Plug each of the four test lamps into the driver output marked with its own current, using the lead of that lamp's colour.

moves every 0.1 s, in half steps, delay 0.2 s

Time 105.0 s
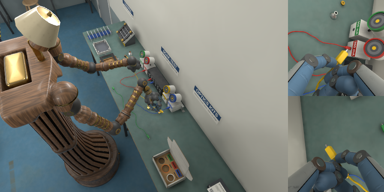C553 R525862491549581468433559545000t500519653i511500676m500476609r490500675e434845435 L473862610506583555509445583000t500481649i510500675m500524609r489499675e370836587

R514500524500464500500 L538500462502536499500
R517506523500464500500 L539506460502538499500
R517514523500464498500 L538512462503536497500
R517522523500464498500 L540522463503536497500
R515530522500464498500 L541530461502538499500
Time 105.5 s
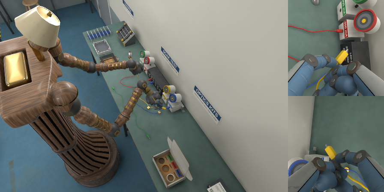C553 R530863497557581483423559523000t500519652i511500676m500477609r490500675e432847432 L483863602523582553532442575000t500481649i510500675m500524609r489499675e369836587

R516538517502466499500 L538538456502536499500
R514544512502470499500 L538544450503530497500
R512548503500476498500 L538552440500526498500
R511552497500482498500 L536558431499524498500
R510556492502484500500 L535562426499520498500
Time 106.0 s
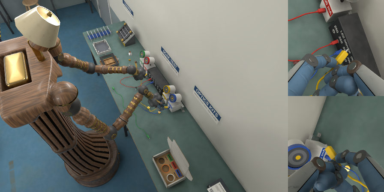C553 R534874502560580500420560499000t500519653i511500676m500476609r490500675e426850428 L495875589539580545553440560000t500481650i510500675m500525608r490499675e369837586

R509558488502486500500 L534564424500520500500
R509558488500488498500 L536564424500520500500
R509556490500488498500 L535564426499518498500
R506548491502488500500 L532562438498520500500
R504536491502492500500 L530556454497522503500
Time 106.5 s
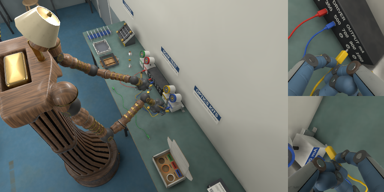C553 R538890501559580508421560489000t500519652i511500676m500477609r490500675e420852426 L506893568546580537563440550000t500481649i510500675m500524609r490499675e375838579

R501522494500494498500 L525544473494522507500
R499512498 L519534490492522508500
L512522501492516506500
R498498500 L507512506495510505500
hold
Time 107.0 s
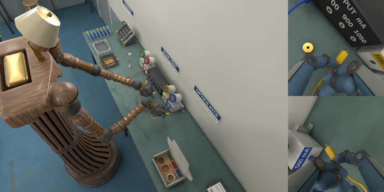C553 R539897499559580511421560485000t500519653i511500676m500476609r490500675e417853425 L512905561547584525575447539000t500481649i510500675m500524608r490499675e381835579

hold
hold
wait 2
L498500501
hold
hold
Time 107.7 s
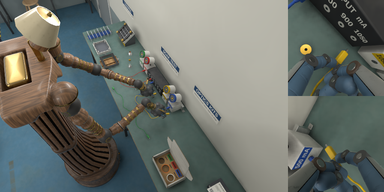C553 R539897499559580511421560486000t500519652i511500676m500477609r490500675e417853425 L513906562547585523576448538000t500481649i510500675m500524609r490499675e382834580

L496498499
hold
L498498500
L503498503
L508498508
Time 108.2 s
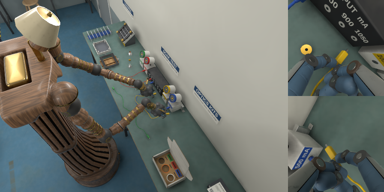C553 R539897499559580511421560486000t500519653i511500676m500477609r490500675e417853425 L513906562547585523576448538000t500481649i510500675m500524608r490499675e382834580

L512496509
L512496509
L510496509
L510498509
L510496509
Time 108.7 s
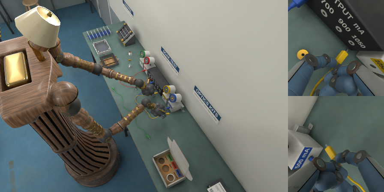C553 R539897499559580511421560486000t500519652i511500676m500477609r490500675e417853425 L516906564547585523576448538000t500481649i510500675m500524609r490499675e385832580

L511496507500502498500
L511498507
L509498504
L507496504
L507498504
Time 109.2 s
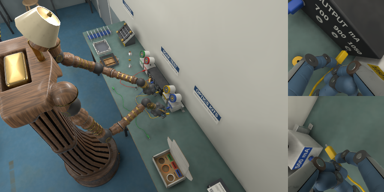C553 R539897499559580511421560486000t500519653i511500676m500477609r490500675e417853425 L520905566547585523576447537000t500481649i510500675m500524609r490498675e387831581

L509498506500502500500
L509498506500504500500
hold
Lt500495497
L501498502t500495496
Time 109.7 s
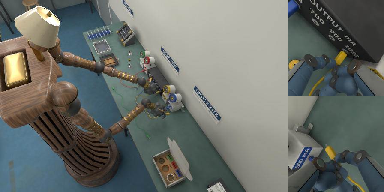C553 R539897499559580511421560486000t500519652i511500676m500477609r490500675e417853425 L521905567547585522577448536000t500481650i511497674m500525608r490496675e389829581

Lt500494493
hold
L505498503
L509496506t500495494
L511496507
L513496507
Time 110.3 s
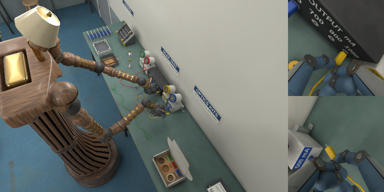C553 R539896499559580511422560486000t500519652i511500676m500477609r490500675e418853425 L522905567547585522577448536000t500481649i511496674m500524608r490495675e389829581

L513496507
L511496507
hold
hold
hold
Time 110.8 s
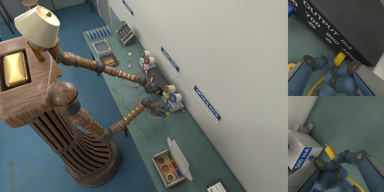C553 R539896499559580511422560486000t500519652i511500676m500476609r490500675e418853425 L523905568547586522577448536000t500481649i511493674m500524609r490493675e391828581

hold
L501498504
L498500501
L494500500
L490500498
L490500498
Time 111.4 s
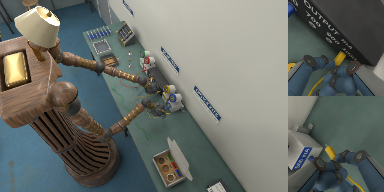C553 R539897499559580511421560486000t500519652i511500676m500477609r490500675e418853425 L523905568547585522577448536000t500481649i511496674m500524608r489495675e390828581

L492498498
L494498499
Lt500496496
L496498499500502500500t500496497
Lt500495496
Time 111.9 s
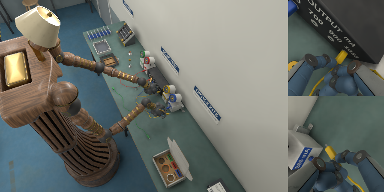C553 R539897499559580511421560486000t500519652i511500676m500476609r490500675e417853425 L522906567548585522577448536000t500481650i511500674m500525608r489499675e389829581

Lt500494493
Li508500500r492500500
hold
Lt500495494
Li510500503r491500502
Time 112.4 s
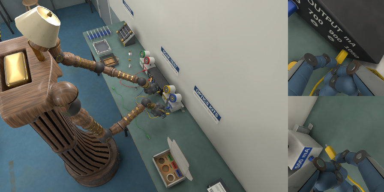C553 R539897499559580511421560486000t500519652i511500676m500477609r490500675e417853425 L522906567548585522577448535000t500481649i516500674m500524608r484499674e389829581

Lt500495495i505500504r496501503
Li501500503r499501503
Lt500495496i497500502r502501502
Lt500496496i498500501r502500501
Lt500496496i499500501
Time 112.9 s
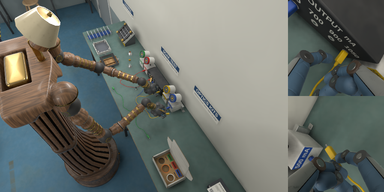C553 R539897499559580511421560486000t500519652i511500676m500476609r490500675e417853425 L522906567548585522577448535000t500481650i521500678m500524608r479500678e389829581

hold
Lt500494493
Lt500494492
hold
L498496500
L494490499
L490484498t500495495
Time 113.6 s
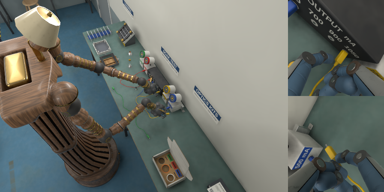C553 R539897499559580511421560486000t500519652i511500676m500477609r490500675e417853425 L522906567548585522577448535000t500481649i520500679m500524608r480500678e389829581

R498498501500498500500 L485472500502498499500t500495496
R496498507500494500500 L478464507502494499500
R492498516500488500500 L466462520502488499500t500496496
R489498526500482500500 L457468541503480495500t500496496
R485498542500476500500 L451476562504474493500
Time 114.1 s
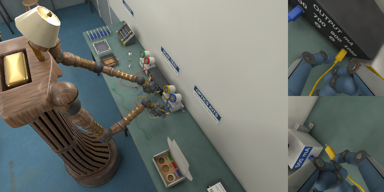C553 R538897501558580514422560482000t500519653i511500676m500476609r490500675e417853425 L517898569548584525575446538000t500481651i520500679m500524608r480500678e384831584

R480500555500474500500 L446486573506474493500t500494493
R474504570500478500500 L446494573506480493500t500494492
R469506581502486500500 L448500567503486495500
R462508592 L449504563502492499500
R459510595500498500500 L449508555
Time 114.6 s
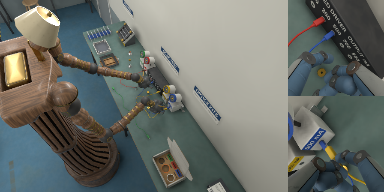C553 R533898518555580525427560467000t500519652i511500676m500477609r490500675e421852427 L503895588547580537562440550000t500481649i520500679m500524608r480500678e368838585

R465516588 L455506546t500495495
R475518572 L463504538t500495496
R488520548502498500500 L477502525
R497520528 L487500511t500496496
R501516511502498500500 L493498502t500496496
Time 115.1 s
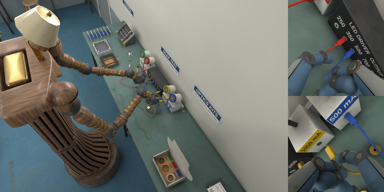C553 R525903540554580525427560466000t500519653i511500676m500476609r490500675e429848435 L492896600547580538562440550000t500481651i520500679m500524608r480500678e356840587

R501510502 Lt500495495
R500504498 Lt500494493
R500500498500498500500 Lt500494492
R499498498
hold
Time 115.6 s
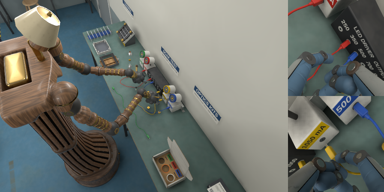C553 R526906542554580526427560466000t500519652i511500676m500477609r490500675e431847436 L492896601546580538562440550000t500481650i520500679m500524609r480500678e355841587

hold
Lt500495495
Lt500496496
hold
L499498496t500495496
Lt500495496
hold
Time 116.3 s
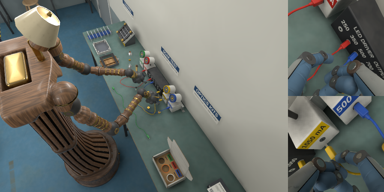C553 R526906542554580526428560465000t500519652i511500676m500477609r490500675e431847436 L492896601546580538562440550000t500481651i520500679m500525608r480500678e355841587

Lt500495493
R502498499 Lt500495492
R508498502500500498500
R512498503 Lt500495494
R512498503
R512496503 Lt500495495
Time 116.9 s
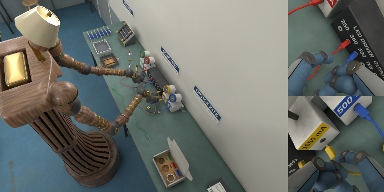C553 R527906543554580526428560465000t500519652i511500676m500476609r490500675e432846437 L492896601546580538562440550000t500481648i520500679m500524608r480500678e356841587

R510496502 Lt500495496
R510498502
R510498502 Lt500496496
R510498502500502498500 Lt500496496
R510498502
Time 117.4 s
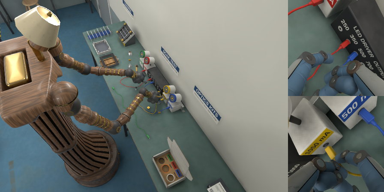C553 R530906544554580526428560465000t500519652i511501676m500477609r490501675e435844438 L492896601546580538562440550000t500481651i520500679m500524608r480500678e356841587

R508498502 L500498500t500494493
Rt500505492 Lt500494492
Rt500505493
L499498498
Rt500505496
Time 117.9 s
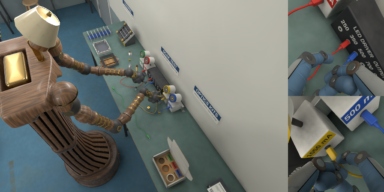C553 R531906545555580526428560466000t500519650i511503675m500476609r490502674e436844439 L492896601546580538562440550000t500481649i520500679m500524608r480500678e356840587

R506498500 Lt500495495
R510498501t500505495i492496495 Lt500495496
R512496503
R514496503 Lt500496496
R516496504 Lt500496496
R514498503
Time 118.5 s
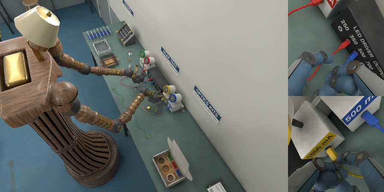C553 R532905545555580526428560466000t500519651i511504675m500477609r490503674e438843440 L492896601546580538562440550000t500481651i520500679m500524608r480500678e356840587

R514500502t500505493 Lt500495493
R514500502t500505494 Lt500494492
R514500502
Lt500495494
Rt500504496
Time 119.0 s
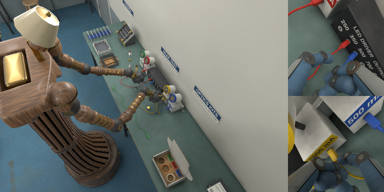C553 R533905546554580525428560466000t500519651i511506675m500476609r490506674e439842440 L492896601546580538562440550000t500481649i520500679m500524608r480500678e356840587

Lt500495495
hold
Lt500495496
R506502500 Lt500496496
R503502497 Lt500496496
R497502495 Lt500495495
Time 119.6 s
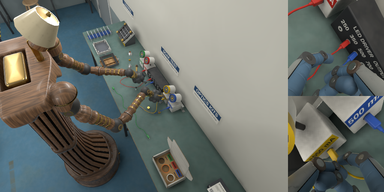C553 R533905546555580525428560466000t500519651i511506675m500476609r490505674e438842440 L492896601546580538562440550000t500481651i520500679m500524608r480500678e356840587

R493502494 Lt500494493
R493500494 Lt500494492
R493498494t500505494
Ri492499495 Lt500495494
Rt500505495r509501494
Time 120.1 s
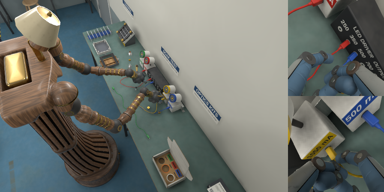C553 R532906545555580526428561466000t500519651i511500675m500476609r490500674e436844439 L492896601546580538562440550000t500481649i520500679m500524608r480500678e356840587

Lt500495495
Lt500495496
Rt500505492i508500500r492500500
Lt500496496
Lt500496496
Rt500505494i508500502r490500503
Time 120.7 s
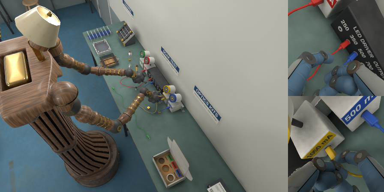C553 R532906545555579526428561466000t500519649i512500674m500476609r488500673e436844439 L492896601546580538562440550000t500481651i520500679m500524608r480500678e356840587

R499500498t500505495i504500503r495500504 Lt500495493
Ri501500503r499500503 Lt500494492
Rt500505496r502500502
Rr502500501 Lt500495494
Rt500505496i499500501r501500501
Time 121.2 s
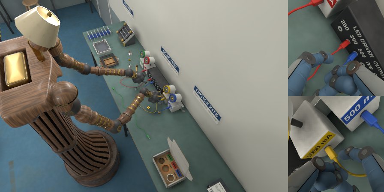C553 R532906545555579526428561466000t500519649i521500678m500476609r478500678e436844439 L492896601546580538562440550000t500481649i520500679m500524609r480500678e356840587

Rt500504497 Lt500495495
Rt500505495
Rt500505492 Lt500495496
Lt500496496
R499496498t500505493 L499496498t500496496
R497492497t500505494 L497492497t500495495
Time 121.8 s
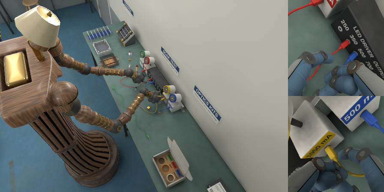C553 R532906545555579526428561466000t500519649i520500679m500476609r480500679e436844439 L492896601546580538562440550000t500481651i520500679m500524608r480500678e356840587

R493484494 L493484496t500494493
R487474493t500505495 L487474493t500494492
R480464489t500505496 L484466492
R469456484 L480464489t500495494
R460450479t500505496 L478466488
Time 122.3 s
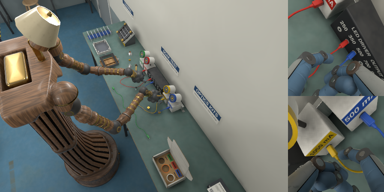C553 R529900544555579526428561466000t500519650i520500679m500476609r480500679e434845437 L490891600546580538562440550000t500481649i520500679m500524608r480500678e354841587

R447450474t500504496 L478474488
R441452471t500505495 L478482488t500495496
R443458473t500505492 L478486488
R453464476 L482488491t500496496
R467476483t500505493 L487492493t500496496
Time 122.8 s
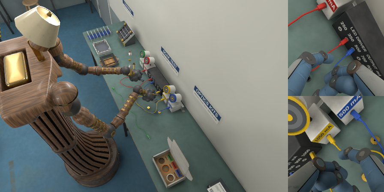C553 R515887537555579526428561466000t500519650i520500679m500476609r480500679e421851432 L484885597546580538562440550000t500481651i520500679m500524608r480500678e349842587

R480488491t500505494 L493496494
R491494496t500505495 Lt500495493
Lt500494492
Rt500505496
hold
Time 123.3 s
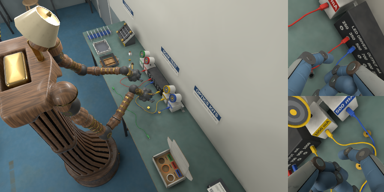C553 R511884535555579526428561466000t500519649i520500679m500476609r480500679e417853431 L483884596546580538562440550000t500481649i520500679m500524609r480500678e348842586

Rt500505496 B499502500
Rt500504496 Lt500495495 B493509500
Rt500505495 B484521500
R494496500500500500500t500505492 Lt500495496 B475533500
Lt500496496 B470541501
